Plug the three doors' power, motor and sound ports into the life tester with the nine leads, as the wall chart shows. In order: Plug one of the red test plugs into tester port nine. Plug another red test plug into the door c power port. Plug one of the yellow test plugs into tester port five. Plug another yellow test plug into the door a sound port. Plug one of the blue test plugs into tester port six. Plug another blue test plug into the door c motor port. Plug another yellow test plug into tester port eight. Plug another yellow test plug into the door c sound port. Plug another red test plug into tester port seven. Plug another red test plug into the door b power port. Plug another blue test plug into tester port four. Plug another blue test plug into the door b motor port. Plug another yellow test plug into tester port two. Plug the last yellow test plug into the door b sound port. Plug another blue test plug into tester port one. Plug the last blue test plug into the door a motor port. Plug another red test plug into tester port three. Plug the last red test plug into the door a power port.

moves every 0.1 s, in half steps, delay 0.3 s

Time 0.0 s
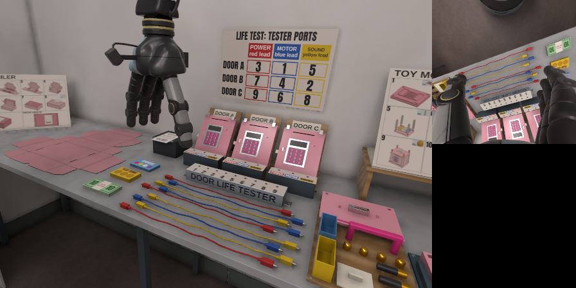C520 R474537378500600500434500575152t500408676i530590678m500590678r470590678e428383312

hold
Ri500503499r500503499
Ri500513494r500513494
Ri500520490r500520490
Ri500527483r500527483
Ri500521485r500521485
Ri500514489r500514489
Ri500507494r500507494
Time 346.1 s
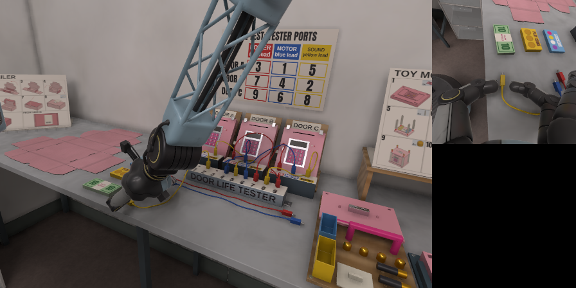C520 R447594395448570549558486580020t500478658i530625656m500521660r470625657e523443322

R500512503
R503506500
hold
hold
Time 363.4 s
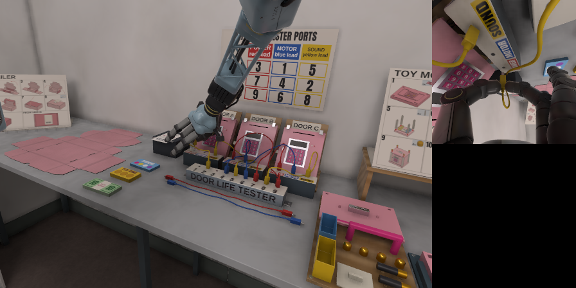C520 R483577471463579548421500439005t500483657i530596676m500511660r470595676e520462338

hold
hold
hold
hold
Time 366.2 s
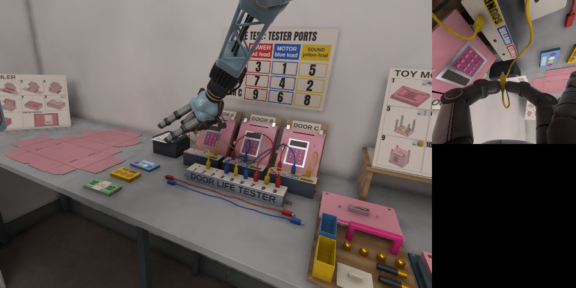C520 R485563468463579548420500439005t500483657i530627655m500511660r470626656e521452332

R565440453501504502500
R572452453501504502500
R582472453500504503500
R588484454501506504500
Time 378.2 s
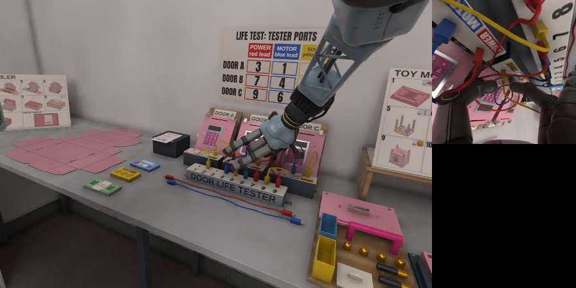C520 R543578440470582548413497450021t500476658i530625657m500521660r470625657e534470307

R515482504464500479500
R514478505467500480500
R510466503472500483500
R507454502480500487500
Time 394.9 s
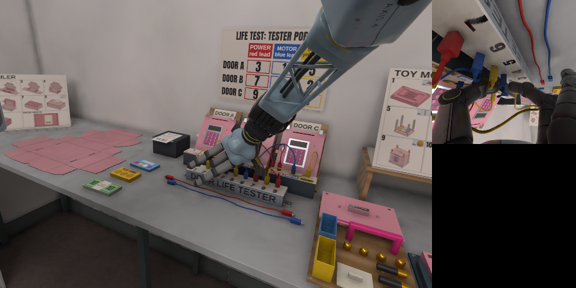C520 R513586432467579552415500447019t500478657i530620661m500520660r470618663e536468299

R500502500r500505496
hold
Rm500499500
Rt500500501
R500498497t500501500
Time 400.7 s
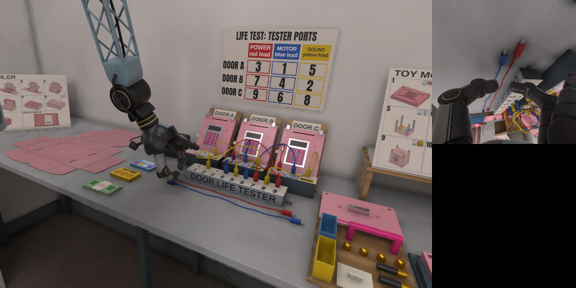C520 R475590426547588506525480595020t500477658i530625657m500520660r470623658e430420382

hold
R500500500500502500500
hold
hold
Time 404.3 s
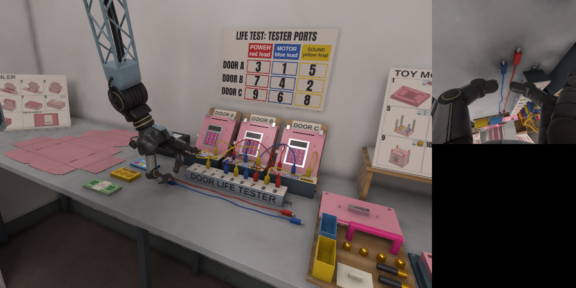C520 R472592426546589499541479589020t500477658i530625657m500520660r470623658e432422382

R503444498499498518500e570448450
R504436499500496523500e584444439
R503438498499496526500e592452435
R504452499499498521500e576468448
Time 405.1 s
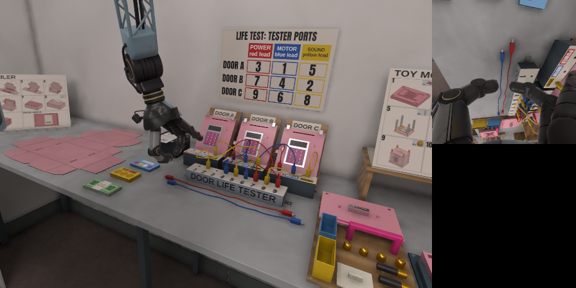C520 R472574425526597500541489590020t500477658i530625657m500520660r470623658e455406365

R500500500
hold
hold
R499510498500500497500
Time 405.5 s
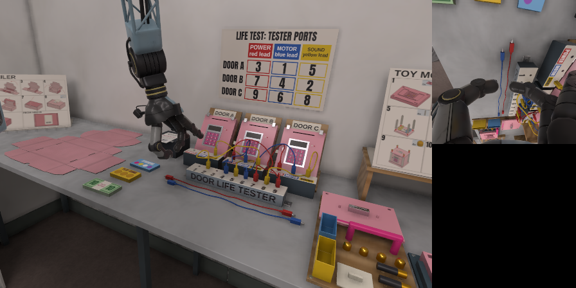C520 R472573426524597500542490590020t500477658i530625657m500520660r470623658e456406364

R499522498501500492500
R497542500501500484500
R496556501500502480500
R497562500500502477500e406548564
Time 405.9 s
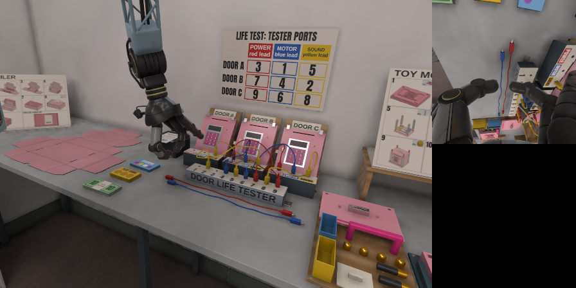C520 R472574425526597500542489590020t500477658i530625657m500520660r470623658e454408366

R499560498502502476500
R497546500503502480500
R498530501503500488500
R500514500501500494500
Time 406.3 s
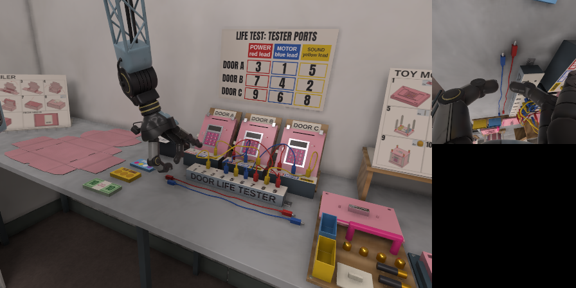C520 R472586425539592499541483590020t500477658i530625657m500520660r470623658e437418379

hold
hold
R500500500
hold
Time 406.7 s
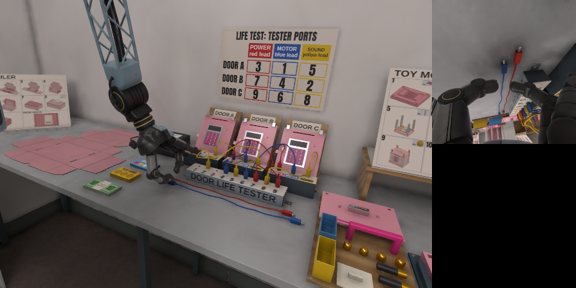C520 R472592425546589500541480589020t500477658i530625657m500520660r470623658e431422382

hold
R500488500500500503500
R502476499500498507500
R504456499501498514500
R503444498500496520500e574446449
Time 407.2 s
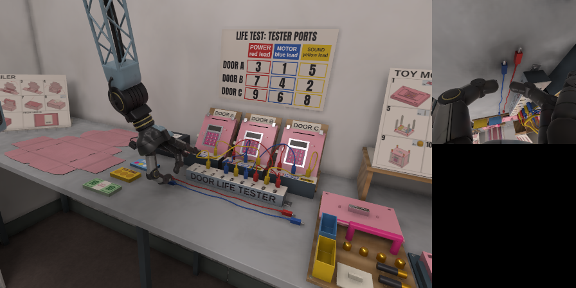C520 R472592425546589500540480589020t500477658i530625657m500520660r470623658e432421382

R504436499500496523500e584444439
R503438498497498522500e588454438
R504452499499498518500
R503468500500500513500
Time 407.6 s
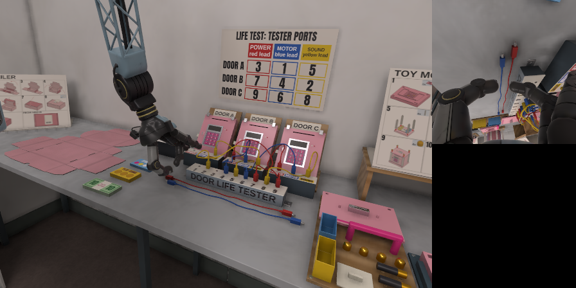C520 R472582425536593501540484590020t500477658i530625657m500520660r470623658e445411372

R500484500499500508500
hold
hold
hold
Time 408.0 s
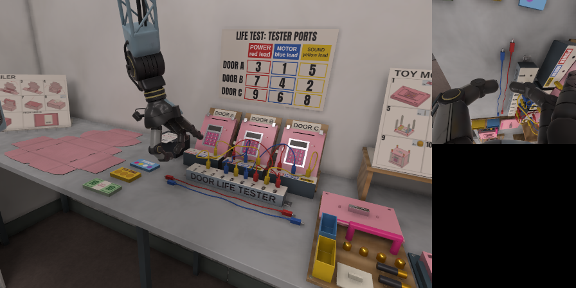C520 R472573425525597501541489591020t500477658i530625657m500520660r470623658e456406364

hold
R500510500499500496500
R497524500501502492500
R496542501501502484500
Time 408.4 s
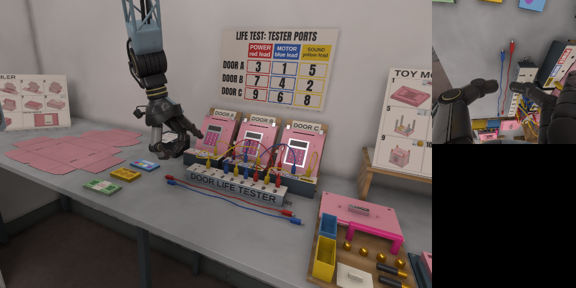C520 R472573425524597500541489591020t500477658i530625657m500520660r470623658e457406364

R497554500501502479500e415540560
R498562501502502476500e401550565
R496560501500504477500e403556561
R499546498501504482500
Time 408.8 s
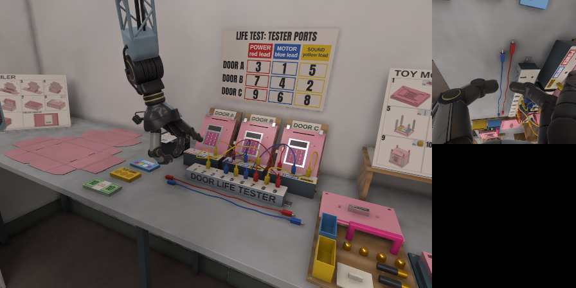C520 R472579425532595500541486590020t500477658i530625657m500520660r470623658e446412372

R500530500502502486500
R500514500
hold
hold
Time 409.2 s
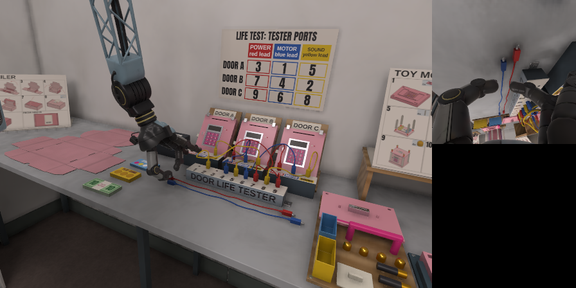C520 R472591425544590500541480589020t500477658i530625657m500520660r470623658e431421382

hold
R500490500500500503500
R502476499499498508500
R503456498498496514500
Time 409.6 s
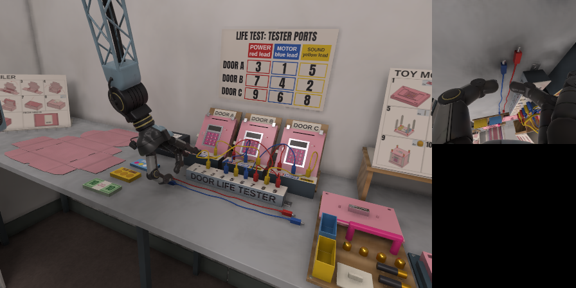C520 R472592425546589500541479589020t500477658i530625657m500520660r470623658e430422383

R503444498500496520500
R503436500500498523500e588446438
R504438499498498524500e590454437
R503452500497498520500
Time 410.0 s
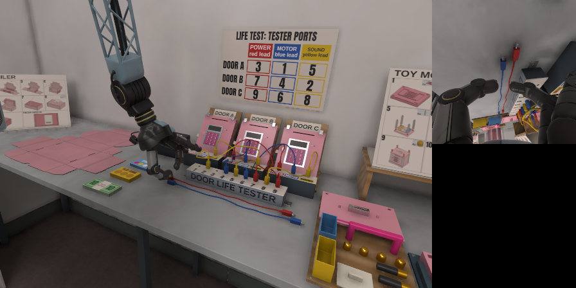C520 R472585425540592500540482590020t500477658i530625657m500520660r470623658e441414376

R502468499500500513500
R500484500500500507500
hold
hold
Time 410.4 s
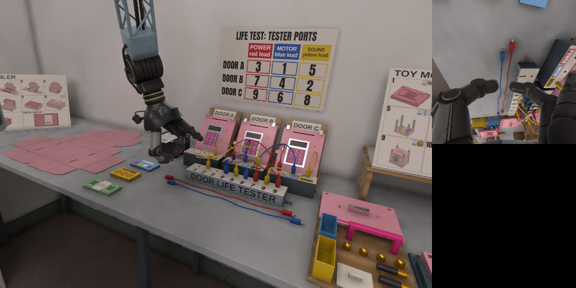C520 R472574425527596500541489590020t500477658i530625657m500520660r470623658e454407365

hold
hold
R499510498500500497500
R499524498500502493500
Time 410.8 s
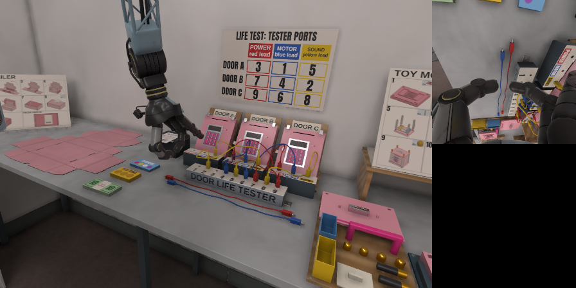C520 R472573425525597500541489590020t500477658i530625657m500520660r470623658e456406364

R497542500499502486500
R496554501500502480500e416540558
R496562501502502476500
R496560501502502476500
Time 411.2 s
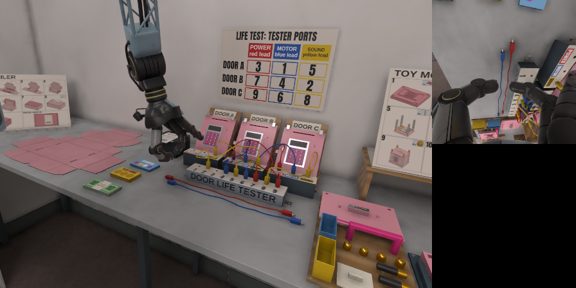C520 R472577425528596500542488590020t500477658i530625657m500520660r470623658e451410369

R497546500501502482500
R499528498500502487500
R500512500
R500506500
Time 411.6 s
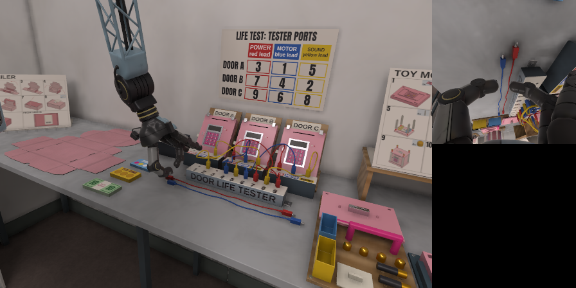C520 R472589425542591499541482589020t500477658i530625657m500520660r470623658e434420381

hold
hold
hold
R500488500500500503500
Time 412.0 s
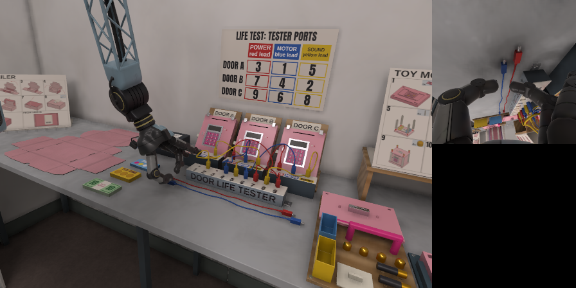C520 R472592425546589499541480589020t500477658i530625657m500520660r470623658e431422383

R502476499500498507500
R503456498501498514500e549456465
R503444498500498520500e573446450
R504436499500496523500e588444438
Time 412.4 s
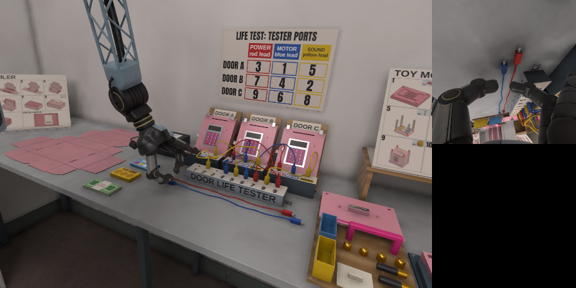C520 R472590426545589499541481589020t500477658i530625657m500520660r470623658e434420381

R504438499498496524500e592452435
R503450500499498518500e573468447
R503468500500500513500e551482464
R502486499
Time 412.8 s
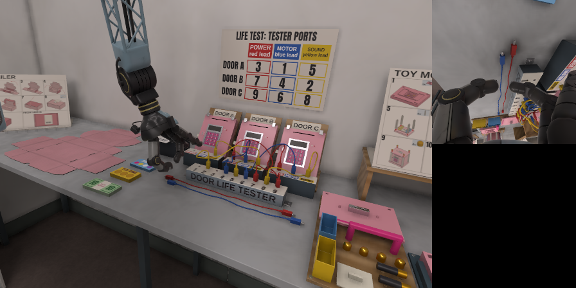C520 R472579425532595500541486590020t500477658i530625657m500520660r470623658e449409369

hold
hold
hold
R499510498500500497500
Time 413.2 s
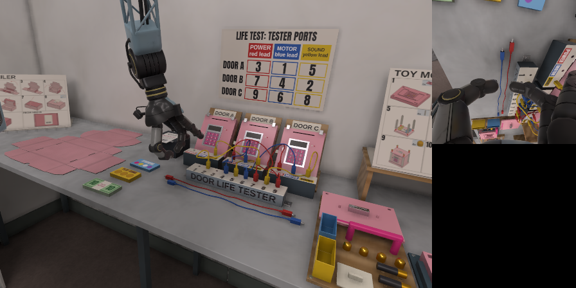C520 R472573425525597500541489591020t500477658i530625657m500520660r470623658e455406364

R499522498500502493500
R496540501500502487500
R497554500501502482500
R494560499500502477500e403548564
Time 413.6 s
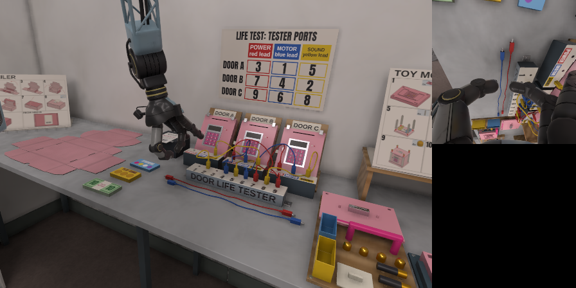C520 R472575425526597500541489590020t500477658i530625657m500520660r470623658e453408366

R496558501502504476500
R496544501501502482500
R499528498500502487500
R502514499
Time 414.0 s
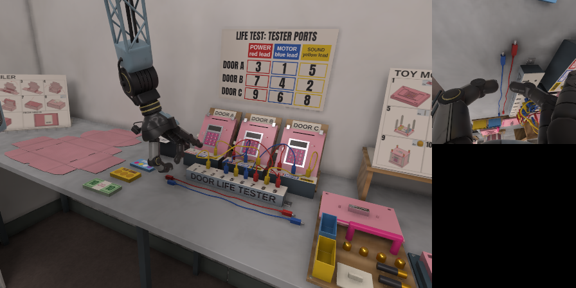C520 R472586425538592499541483590020t500477658i530625657m500520660r470623658e437417379

hold
hold
hold
R492510506500498497500
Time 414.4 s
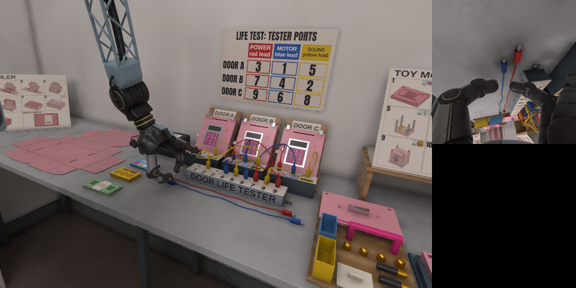C520 R472592425545589499541480589020t500477658i530625657m500520660r470623658e431422382

R486522511
R482530513499498496500
R485532514499498496500e473534521
R491526512e479526516
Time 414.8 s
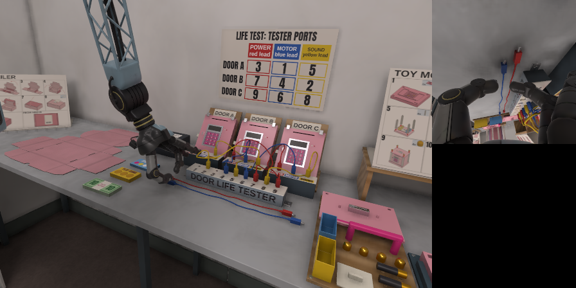C520 R471593426546589500540479589020t500477658i530625657m500520660r470623658e429424384

R496516505
hold
R500504500
hold
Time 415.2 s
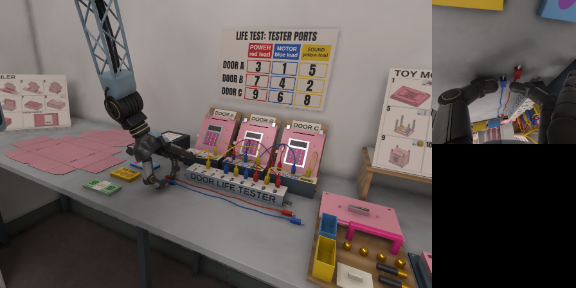C520 R468599429548588499539479590019t500478658i530625657m500520660r470623658e426429387

Rt500499501
Rt500500501m500499501r500501499
R502502499501498502500t500503501m500496501
R500502497t500504500m500495500
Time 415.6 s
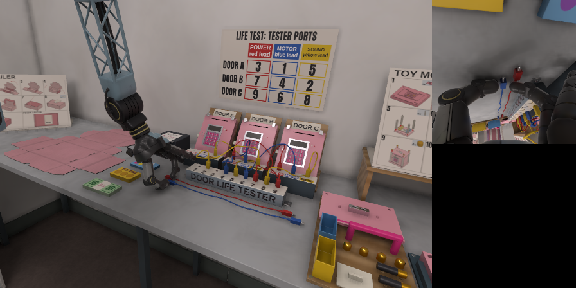C520 R468599429548588499539479590019t500478657i530625657m500520660r470623658e426430387

Rm500495500r500502498
Rt500503501m500495500
R502502499t500503501m500495500
Rt500503501m500495500
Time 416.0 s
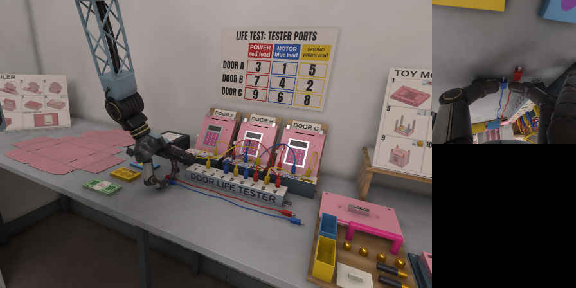C520 R468599428547588500539479590012t500481657i530625657m500517660r470623659e427429387

Rt500501499m500496497r500502498
R502500499t500506496i500497503m500486492r500499501
R500488497t500512492i500493506m500478485r500496504
R495474494i500491508r500492506
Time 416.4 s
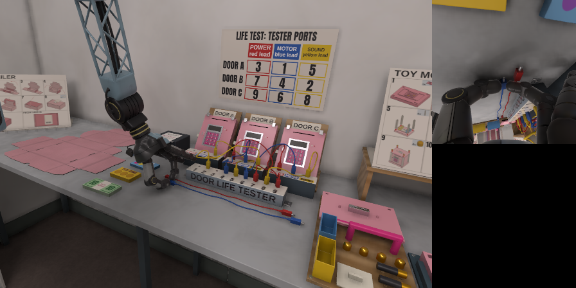C520 R468599428547588500539479590007t500483658i530625657m500514661r470622659e426429387

R478466487501498502500t500509494i500492506m500485491r500491507
R455466481501496502500t500506496i500492506m500491495r500492506e468464484
R429480479500494500500i500492506r500492505e446472488
R414498480500492500500m500490495e436488496
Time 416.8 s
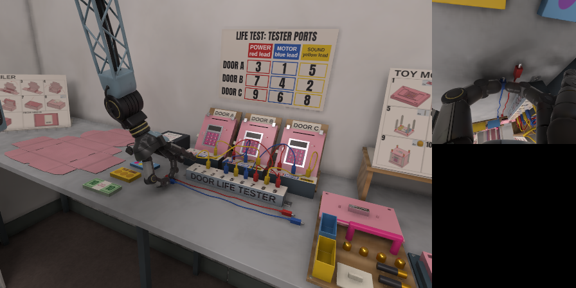C520 R468596427547588500538479590005t500483658i530618663m500512659r470616665e426425385

R432518486498492501500r500495503e448508504
R458530494m500491495r500493504e467524513
R482530499500498500500e485526514
R496520501e494518509
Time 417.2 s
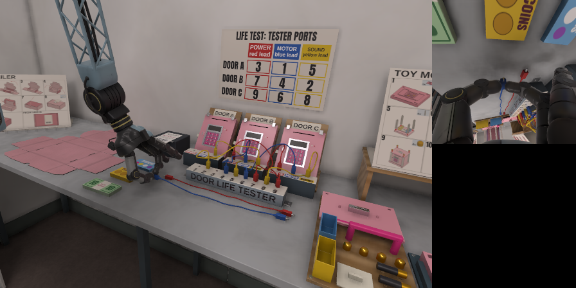C520 R452593424546589503534479592005t500483657i530608671m500512659r470606671e414422384

R500508500r500497501e498508504
Re498502501
Rr500498501
Rr500496501
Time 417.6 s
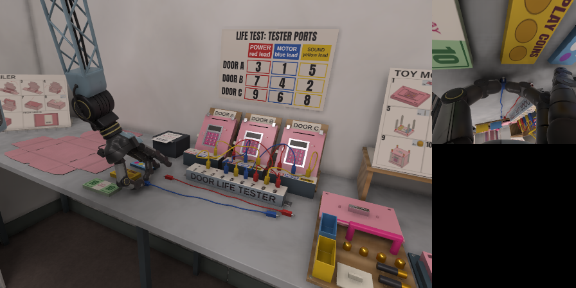C520 R449598423546588504532479592005t500483657i530607671m500512659r470600674e412426386

hold
Rt500504497m500493497r500499500
Rt500501499m500498499r500502499
Rt500499500m500501500r500503499
hold
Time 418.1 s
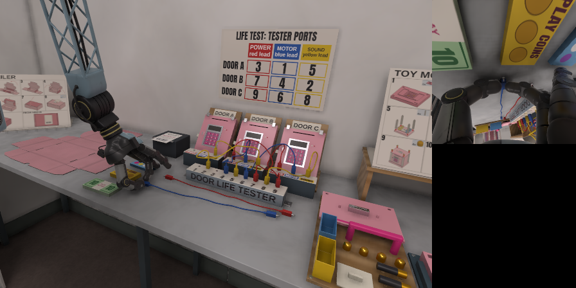C520 R449598423546589504532479592005t500483657i530607671m500512659r470595676e411426386

Rt500498500
Rm500502500
Rt500495500i500508494m500506500r500512493
Rt500495500i500512491m500507500r500519488
